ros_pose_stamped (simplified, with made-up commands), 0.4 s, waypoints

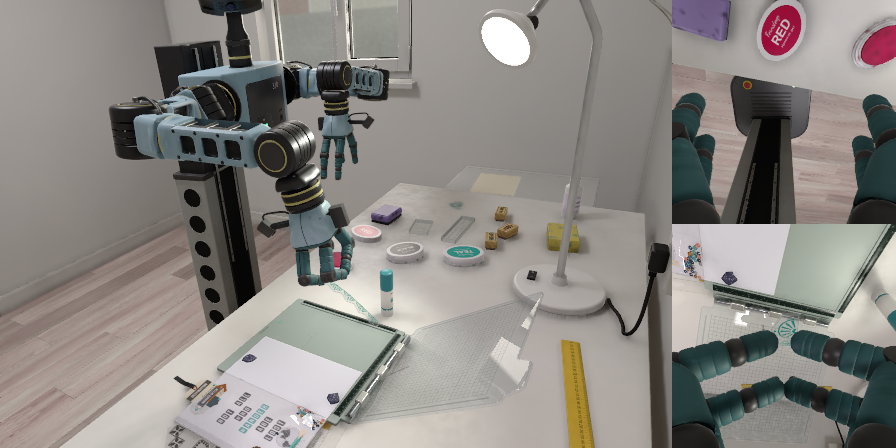R 508 -552 163, 27 2 -96, -6 100 0, 7, tips 19 -11 110, 19 12 110, -19 7 107, -19 -7 107. L 341 -69 194, 0 0 -100, 0 -100 0, 112, tips 19 66 131, 19 -66 131, -19 -66 131, -19 66 131. Camera 740 -1108 535, -34 84 -41, 94 35 -6
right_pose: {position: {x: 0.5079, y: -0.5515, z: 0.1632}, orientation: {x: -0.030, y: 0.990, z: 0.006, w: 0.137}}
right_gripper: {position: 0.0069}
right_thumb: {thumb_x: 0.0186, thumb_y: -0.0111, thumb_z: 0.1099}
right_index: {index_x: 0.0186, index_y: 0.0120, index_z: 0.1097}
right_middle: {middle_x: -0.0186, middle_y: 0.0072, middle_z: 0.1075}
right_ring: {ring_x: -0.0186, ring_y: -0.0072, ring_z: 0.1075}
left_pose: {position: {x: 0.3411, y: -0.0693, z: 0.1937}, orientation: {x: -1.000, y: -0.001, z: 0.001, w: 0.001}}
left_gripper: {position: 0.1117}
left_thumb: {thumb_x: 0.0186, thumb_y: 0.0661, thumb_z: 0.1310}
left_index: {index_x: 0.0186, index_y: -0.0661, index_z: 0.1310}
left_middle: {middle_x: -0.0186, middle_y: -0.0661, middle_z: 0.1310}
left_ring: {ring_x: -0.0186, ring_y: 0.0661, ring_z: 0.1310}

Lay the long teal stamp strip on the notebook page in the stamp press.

right_pose: {position: {x: 0.5045, y: -0.5751, z: 0.1326}, orientation: {x: 0.095, y: 0.986, z: -0.012, w: 0.138}}
right_gripper: {position: 0.0000}
right_thumb: {thumb_x: 0.0186, thumb_y: -0.0084, thumb_z: 0.1081}
right_index: {index_x: 0.0186, index_y: 0.0081, index_z: 0.1070}
right_middle: {middle_x: -0.0186, middle_y: 0.0067, middle_z: 0.1070}
right_ring: {ring_x: -0.0186, ring_y: -0.0067, ring_z: 0.1070}
left_pose: {position: {x: 0.3412, y: -0.0691, z: 0.1937}, orientation: {x: -1.000, y: -0.001, z: 0.001, w: 0.001}}
